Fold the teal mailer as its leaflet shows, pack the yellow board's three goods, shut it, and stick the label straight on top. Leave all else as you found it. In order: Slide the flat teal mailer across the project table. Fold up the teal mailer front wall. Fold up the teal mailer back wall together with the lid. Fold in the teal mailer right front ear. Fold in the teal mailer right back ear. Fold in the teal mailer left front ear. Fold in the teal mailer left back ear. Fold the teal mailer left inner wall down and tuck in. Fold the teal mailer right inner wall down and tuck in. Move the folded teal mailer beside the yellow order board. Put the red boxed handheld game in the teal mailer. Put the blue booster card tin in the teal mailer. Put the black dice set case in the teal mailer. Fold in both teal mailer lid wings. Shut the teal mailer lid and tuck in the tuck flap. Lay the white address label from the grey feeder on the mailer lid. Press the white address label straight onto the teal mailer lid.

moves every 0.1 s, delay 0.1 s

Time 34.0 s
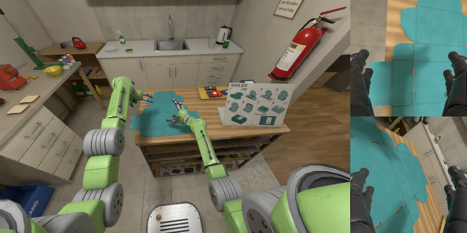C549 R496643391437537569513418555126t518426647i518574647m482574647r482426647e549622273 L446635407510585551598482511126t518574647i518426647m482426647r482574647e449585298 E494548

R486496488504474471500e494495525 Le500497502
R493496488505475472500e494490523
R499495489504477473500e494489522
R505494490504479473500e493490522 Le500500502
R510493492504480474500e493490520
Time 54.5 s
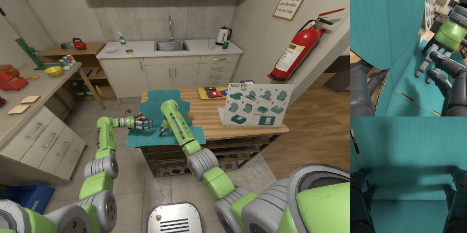C548 R498668366500600507400500491126t518424646i518575646m482573647r482429647e532615293 L462650376592524531536476410067t518542647i518459647m482458647r482541647e435622288 E494548

Ri500493503r500499500 L502509494515501508500
R502513498502500501500r500498499 L502509495515501508500
R502513498502500501500t498507502r500497499 L502508495516501508500
R502513499503499501500i500492503 L502508495516501508500
L502508494515501508500
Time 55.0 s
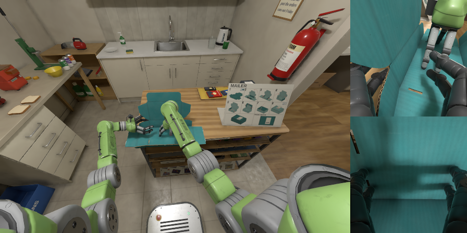C548 R498668365499599510400500491126t518424646i518575646m482574647r482427647e533616292 L462655373589528536536508407069t518542647i518457647m482461647r482541647e438628280 E494548

R502513498503500500500t498509503 L502508494515500508500m500499500
Ri500492504 L502509495516500509500i500505500m500497500
R502514499502499500500i500491504 L502508496514501508500
R502514499502499500500t499509503 L502505498508501504500i500505500
L502502500503500501500
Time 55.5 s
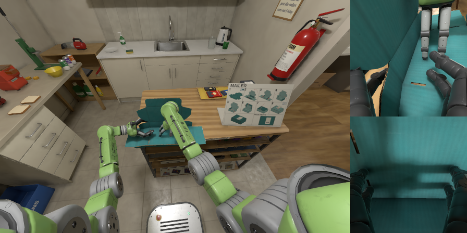C548 R498668366499599513400500491126t518425646i518576646m482574647r482426647e533617291 L462658371586530542532534411068t518542647i518457647m482459647r482541647e440632275 E494548

Ri500490504 Li500506500m500499500
Rt499510503
L502503503501501501500
Ri500489504 L502508506504503501500
Ri500488504 L501512508506504501500i500506500
